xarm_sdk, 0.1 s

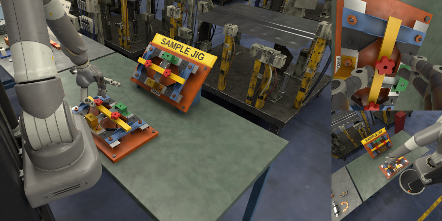R 260 423 124, 21 4 -98, 84 51 19, 50, tips 0 -38 176, 30 35 178, 0 35 178, -30 118 163. Base. Camera 105 -615 812, 35 72 -60, 90 -43 1
arm.set_servo_cartesian([260.2, 423.1, 123.6, 168.7, 4.3, 120.7])
arm.set_gripper_position(278)
arm.move_thumb(0.0, -38.1, 175.8)
arm.move_index(30.3, 35.1, 178.3)
arm.move_middle(0.0, 35.0, 178.3)
arm.move_ring(-30.3, 117.8, 163.0)
base.move(0.0, 0.0, 0.0)

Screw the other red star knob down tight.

arm.set_servo_cartesian([262.5, 424.8, 123.4, 168.9, 3.9, 143.9])
arm.set_gripper_position(279)
arm.move_thumb(0.0, -37.8, 175.6)
arm.move_index(30.3, 35.2, 178.3)
arm.move_middle(0.0, 35.2, 178.3)
arm.move_ring(-30.3, 121.3, 159.5)
base.move(0.0, 0.1, 0.0)
